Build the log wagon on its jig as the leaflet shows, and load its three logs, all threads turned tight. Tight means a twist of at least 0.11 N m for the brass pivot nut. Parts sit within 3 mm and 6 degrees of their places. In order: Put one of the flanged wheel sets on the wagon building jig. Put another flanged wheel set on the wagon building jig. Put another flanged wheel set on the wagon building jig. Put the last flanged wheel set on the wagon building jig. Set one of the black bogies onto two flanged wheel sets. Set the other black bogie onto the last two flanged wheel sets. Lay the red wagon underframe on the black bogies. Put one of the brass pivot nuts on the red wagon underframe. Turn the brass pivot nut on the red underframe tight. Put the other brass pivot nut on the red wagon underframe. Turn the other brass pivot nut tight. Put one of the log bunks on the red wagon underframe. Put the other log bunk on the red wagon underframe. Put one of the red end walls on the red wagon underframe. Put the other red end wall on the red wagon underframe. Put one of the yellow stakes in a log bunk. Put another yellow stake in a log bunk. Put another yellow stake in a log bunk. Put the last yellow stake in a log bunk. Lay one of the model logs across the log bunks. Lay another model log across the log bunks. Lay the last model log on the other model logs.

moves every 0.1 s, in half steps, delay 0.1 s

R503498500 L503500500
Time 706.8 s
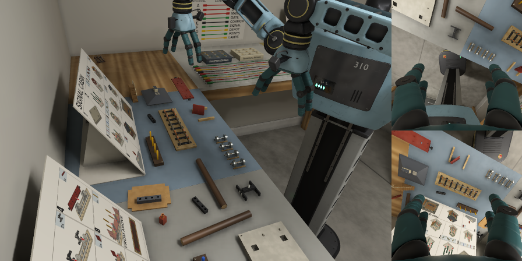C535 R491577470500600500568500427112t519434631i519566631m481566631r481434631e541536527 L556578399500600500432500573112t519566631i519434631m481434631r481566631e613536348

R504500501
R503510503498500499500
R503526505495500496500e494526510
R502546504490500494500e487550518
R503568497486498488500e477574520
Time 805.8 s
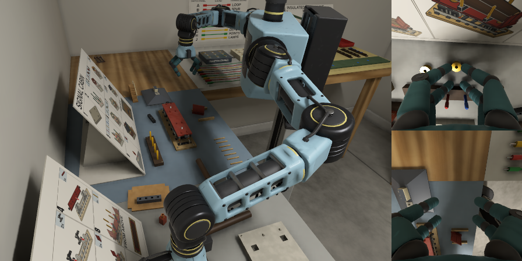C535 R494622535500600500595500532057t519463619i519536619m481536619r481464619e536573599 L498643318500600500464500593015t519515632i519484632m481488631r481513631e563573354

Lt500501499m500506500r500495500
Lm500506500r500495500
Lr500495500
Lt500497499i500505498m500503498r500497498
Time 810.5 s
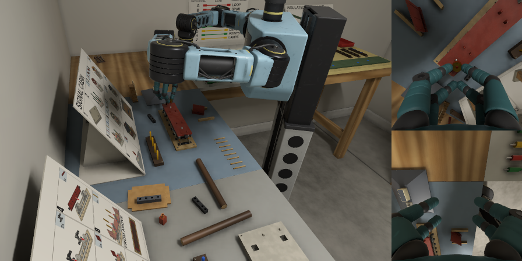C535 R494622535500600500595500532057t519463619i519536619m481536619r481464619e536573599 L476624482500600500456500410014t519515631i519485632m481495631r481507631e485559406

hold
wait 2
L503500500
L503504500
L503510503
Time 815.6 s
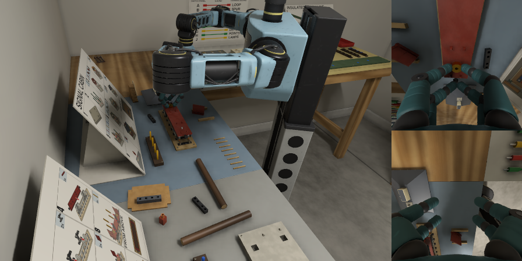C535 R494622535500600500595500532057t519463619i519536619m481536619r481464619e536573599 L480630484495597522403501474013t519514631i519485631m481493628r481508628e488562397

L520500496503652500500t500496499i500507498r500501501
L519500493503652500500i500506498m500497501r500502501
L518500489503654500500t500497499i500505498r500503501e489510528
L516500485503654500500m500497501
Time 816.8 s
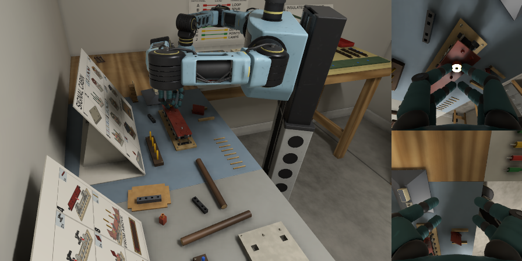C535 R494622535500600500595500532057t519463619i519536619m481536619r481464619e536573599 L484629477518597484565500576014t519515631i519485631m481492629r481510629e484565409

L485500490501652498500t500497499i500505498m500498501r500502501
L482500493501652498500t500498499i500504498m500497501r500503501
L481500497500652500500i500503499m500496501r500503501
L483500501500652500500t499498499i500502499r500503501
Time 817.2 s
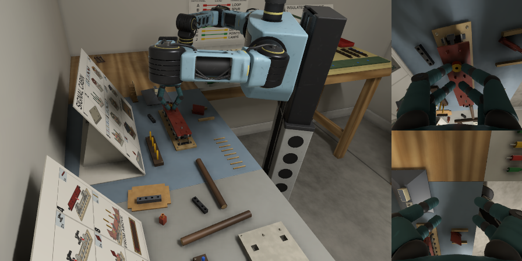C535 R494622535500600500595500532057t519463619i519536619m481536619r481464619e536573599 L481630475501597477600499502014t519515631i519485631m481490629r481511630e484563413

L485500505500652500500i500504499m500499500r500501500
L487500509500652500500t500496499i501506498m500502499r500498499e504484480
L490500512500650500500t500495498i501508497m500504498r500496498e506480471
L492500512500636500500t500494498i501509497m500505498r500495498
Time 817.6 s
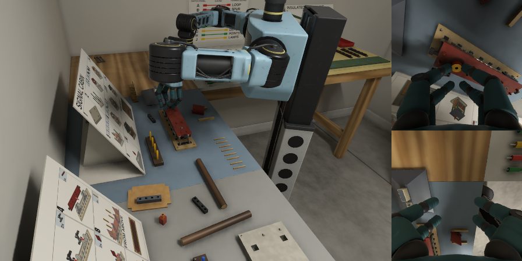C535 R494622535500600500595500532057t519463619i519536619m481536619r481464619e536573599 L477630477483597484567500426014t519515631i519485631m481489629r481512630e484562411

L496500510500618500500t500496499i500506498m500502499r500498499
L498500509500588500500t500499500i500502500m500499501r500501501
L500498506500562500500t500502500i500499500m500496501r500504501
L502498501500532500500t500504500i500497500m500494501r500506501
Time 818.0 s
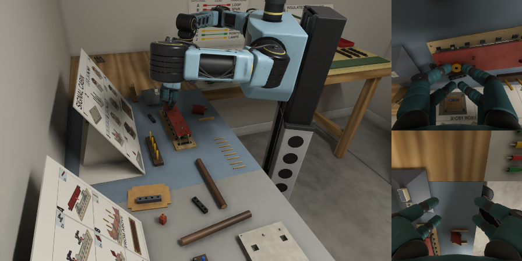C535 R494622535500600500595500532057t519463619i519536619m481536619r481464619e536573599 L476630479476597497511500401015t519515631i519484631m481491629r481510629e485559406

L501496498500508500500i500497500
L503496497500484500500
L502494494500462500500m500498500
L505496491500436500500m500497501r500502501
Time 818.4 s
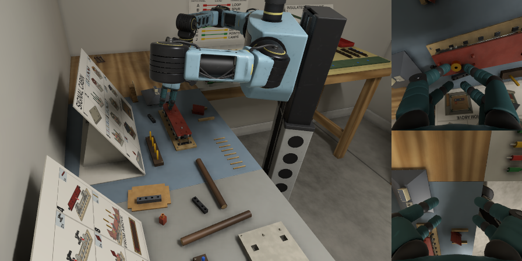C535 R494622535500600500595500532057t519463619i519536619m481536619r481464619e536573599 L476629479476597498507500400021t519519631i519481631m481486629r481515629e485559405

L505496488500412500500m500496501r500503501
L509498487499388502500t500501500m500496501r500503501
L510498485499370502500m500497501r500503501
L515500486499360502500m500498501
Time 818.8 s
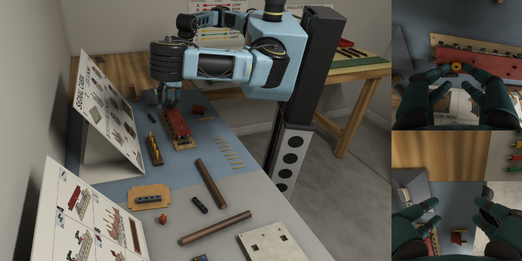C535 R494622535500600500595500532057t519463619i519536619m481536619r481464619e536573599 L477629477480597487553500415022t519519631i519481631m481483630r481517630e485560408

L516500487499354502500
L518498492499352502500
L521498494499352502500
L520498499499352502500e499510504
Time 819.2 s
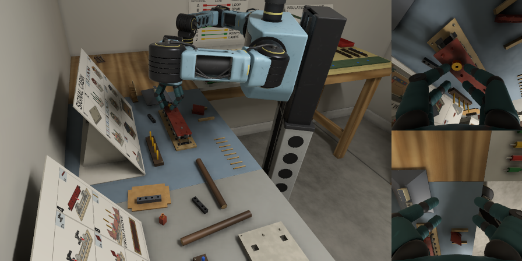C535 R494622535500600500595500532057t519463619i519536619m481536619r481464619e536573599 L480629475496597477598500480022t519520631i519481631m481481631r481519631e484562412

L521500503499352502500e501508490
L519500506500352500500e502508486
L516500509500352500500
L514498512500352500500
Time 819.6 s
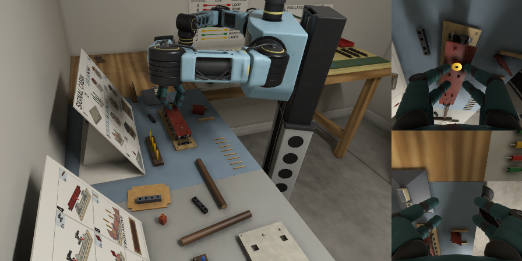C535 R494622535500600500595500532057t519463619i519536619m481536619r481464619e536573599 L483629476514597481581500559023t519520631i519481631m481481631r481519631e484564412

L511498515499350502500
L508500515499350502500
L504500517500352500500
L501500517500352500500e512498455
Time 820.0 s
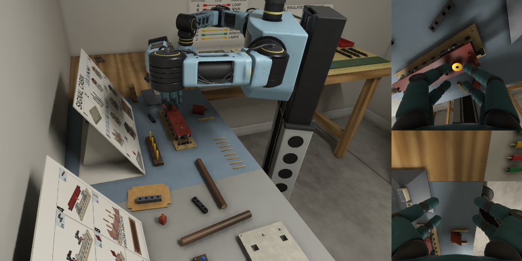C535 R494622535500600500595500532057t519463619i519536619m481536619r481464619e536573599 L485629479523597497511500599023t519520631i519481631m481481631r481519631e485565407

L497498516500352500500e513492458
L493498515500350500500e513490461
L490498512500352500500e512490468
L487500509500352500500e511486472
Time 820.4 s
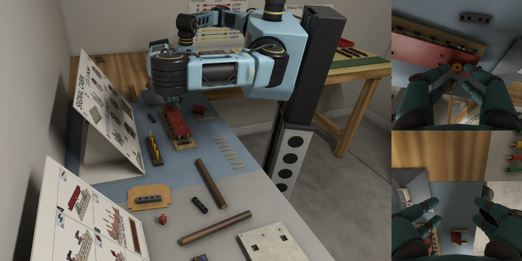C535 R494622535500600500595500532057t519463619i519536619m481536619r481464619e536573599 L484629482518597515435500576023t519520631i519481631m481481631r481519631e487564400

L486500507500352500500
L485500503500350500500
L484500500500350500500
L484498497500352500500
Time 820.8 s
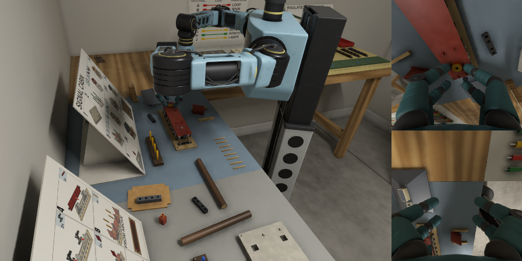C535 R494622535500600500595500532057t519463619i519536619m481536619r481464619e536573599 L481629483501597523400500503023t519520631i519481631m481481631r481519631e488562396

L485498493500354500500e495486515
L488498490502364501500e493486526
L491498489500378503500
L494502489499402502500
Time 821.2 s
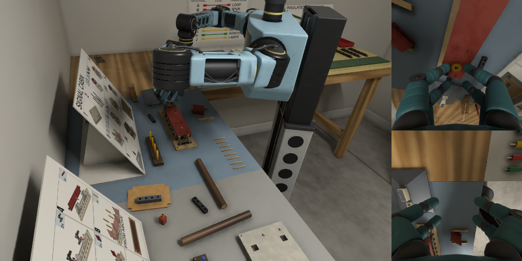C535 R494622535500600500595500532057t519463619i519536619m481536619r481464619e536573599 L478629482484597517428500431023t519520631i519481631m481481631r481519631e488560398

L497504492499426502500
L498504493500454500500
L501502496500476500500
hold
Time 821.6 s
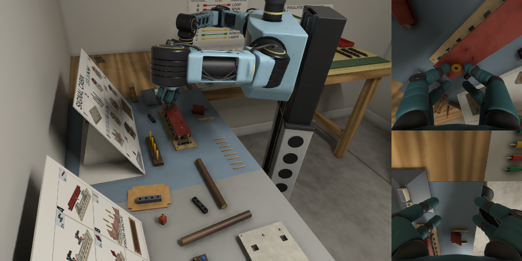C535 R494622535500600500595500532057t519463619i519536619m481536619r481464619e536573599 L477629481479597509460500408023t519520631i519481631m481481631r481519631e487560401

hold
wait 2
L502500501502504501500t500495500i500505500m500505500r500495500
L503502503502510501500
L502502504502522501500t500498500i500502500m500502500r500498500
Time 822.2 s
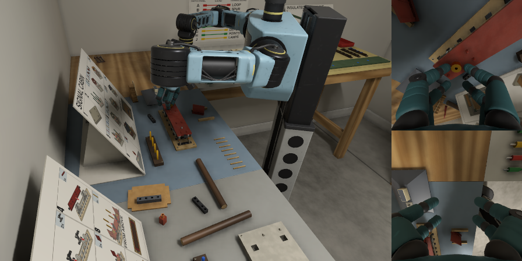C535 R494622535500600500595500532057t519463619i519536619m481536619r481464619e536573599 L477629481478597509462500407021t519519631i519482631m481482631r481518631e486560401

L503502503500534500500t500497499i500506498m500506498r500495498
L506502505500556500500t500494497i500510496m500510496r500491496
L508502507500580500500t500492497i500513495m500512495r500488495
L512500508500608500500e508502475
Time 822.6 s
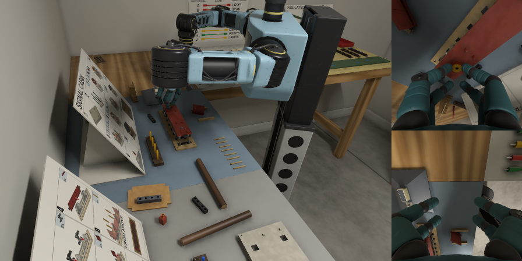C535 R494622535500600500595500532057t519463619i519536619m481536619r481464619e536573599 L477630482480597512447500415014t519515630i519485631m481488630r481512630e487560400

L515500507500630500500e508502475
L519500506501644498500r500496499e506504484
L519500503503650500500r500497499
L520500499503652500500
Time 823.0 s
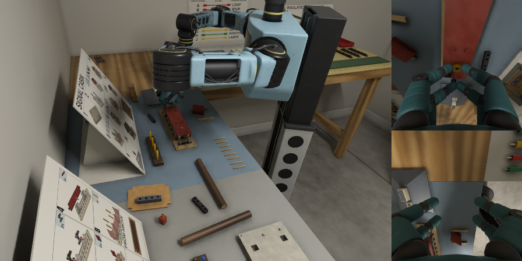C535 R494622535500600500595500532057t519463619i519536619m481536619r481464619e536573599 L479630484492597521406500465013t519515630i519486630m481494628r481507627e488561397

L520500496503652500500
L519500493503652500500
L518500489501652498500
L515500486501652498500
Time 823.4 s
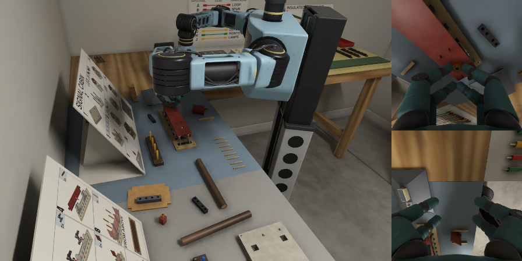C535 R494622535500600500595500532057t519463619i519536619m481536619r481464619e536573599 L483630483511597520411500546013t519515630i519486630m481494628r481507628e488563397

L512498484501654498500
L509498481501654498500e487502542
L504500480501654498500i500511496m500503499e488500545
L501500480501652498500e489494546
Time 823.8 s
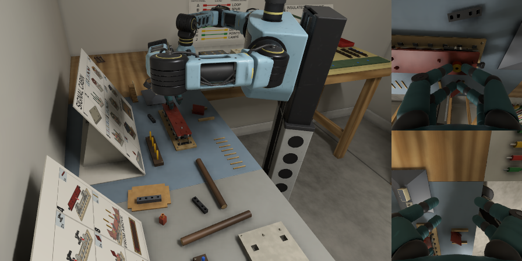C535 R494622535500600500595500532057t519463619i519536619m481536619r481464619e536573599 L485630481523597505476500597013t519515630i519486630m481494628r481507628e486565403

L497500482500652500500
L493500483500652500500
L489498485501652498500
L486498488501652498500
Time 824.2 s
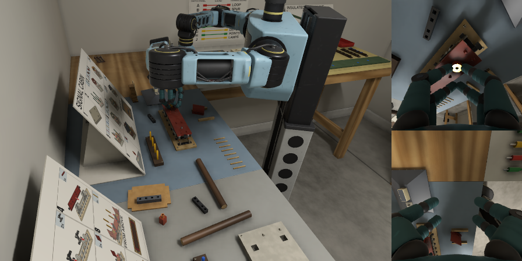C535 R494622535500600500595500532057t519463619i519536619m481536619r481464619e536573599 L484630477519597486557500582013t519515630i519486630m481493628r481507628e484564410

L485500490501652498500t499494498i500510496m500502499r500498499
L484500494500652500500e499484510
L484500497500652500500e500482506
L485500503500654500500i500510497
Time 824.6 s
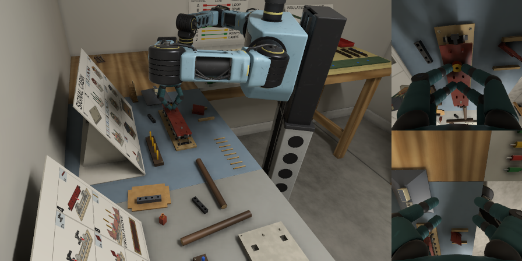C535 R494622535500600500595500532057t519463619i519536619m481536619r481464619e536573599 L481630475503597477599500512013t519515630i519486630m481493628r481507628e484563413

L485500505500654500500
L487500509500652500500
L489500509500650500500
L492500512500636500500
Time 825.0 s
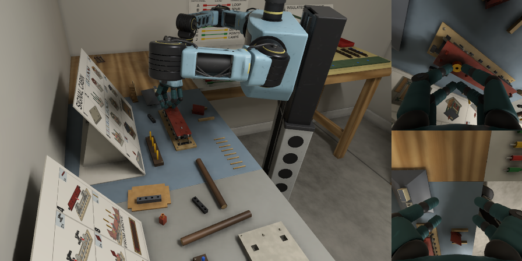C535 R494622535500600500595500532057t519463619i519536619m481536619r481464619e536573599 L478630477484597483575500433013t518515630i519486631m481493628r481507628e484560411

L496500510498618499500t500496499i500508498m500501500r500499500
L498500509498588499500t500499500i500503499
L500500506500562500500t500501500i500499500m500499500r500501500
L502498501500532500500t500503500i500497500m500497500r500503500
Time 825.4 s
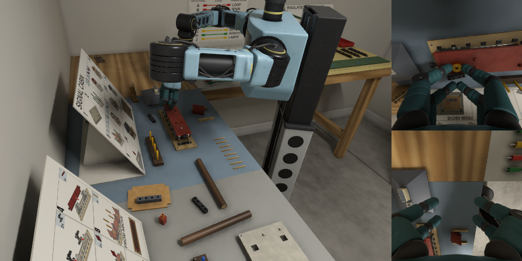C535 R494622535500600500595500532057t519463619i519536619m481536619r481464619e536573599 L476630479477597496515500401014t518515630i519485631m481493628r481507628e485559406

L503496497500508500500
L501496496500484500500t500502500
L502494494500462500500t500500499
L504496493500436500500t500499500
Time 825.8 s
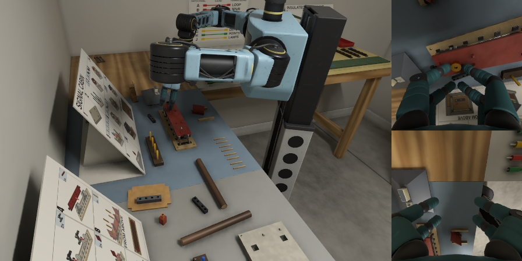C535 R494622535500600500595500532057t519463619i519536619m481536619r481464619e536573599 L476629479477597499504500400020t518518630i519482631m481490628r481510628e485559405

L505496488499412502500t500500501m500495501r500504501
L509498487499388502500t500501501i500499500m500494502r500506502e494498532
L510498485499370502500m500493502r500507502e494502532
L515498486499360502500t500501500m500495502r500506502
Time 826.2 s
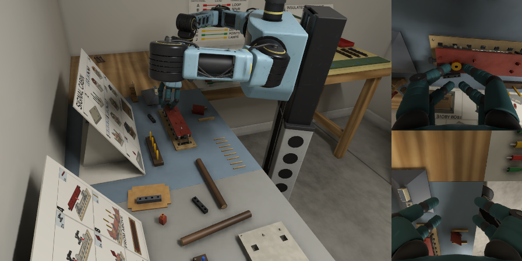C535 R494622535500600500595500532057t519463619i519536619m481536619r481464619e536573599 L477629478479597489545500411020t518518631i519482631m481487629r481512629e485560409

L518498489499354502500i500499500m500496501
L521500491500352500500r500503501
L521500494499352502500
L520498499499352502500
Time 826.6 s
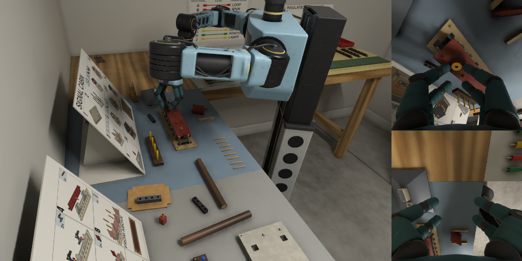C535 R494622535500600500595500532057t519463619i519536619m481536619r481464619e536573599 L480629475493597477595500470022t518519631i519481631m481482631r481518631e484561413

L520498501499352502500
L519498506500352500500e502510486
L516500509500352500500e504506474
L514500512500352500500
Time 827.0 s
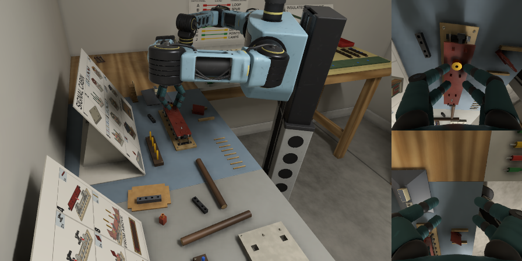C535 R494622535500600500595500532057t519463619i519536619m481536619r481464619e536573599 L483629476512597479587500550022t518519631i519481631m481481631r481519631e484564412

L509500513499352502500
L507500517499350502500
L504498517500350500500
L500498516500350500500
